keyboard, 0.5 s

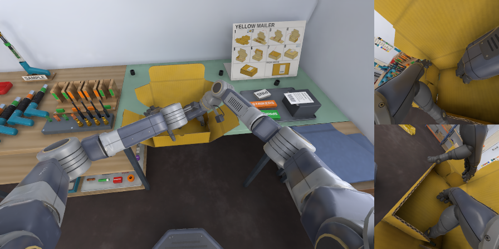R 18 625 495, -3 99 11, -99 -2 -13, 92, tips 14 -8 124, 19 99 125, 4 98 125, -12 99 122, -28 99 105. L -99 576 450, -5 100 6, 55 8 -83, 96, tips 15 36 107, 21 -130 107, 4 -130 108, -13 -131 104, -31 -125 83. Base. Camera 1400, 0 78 63, 100 0 0

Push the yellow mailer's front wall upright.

R> d3 r60 s5 k1 e4 j11 x5 middle 0 1 0 L> f1 w1
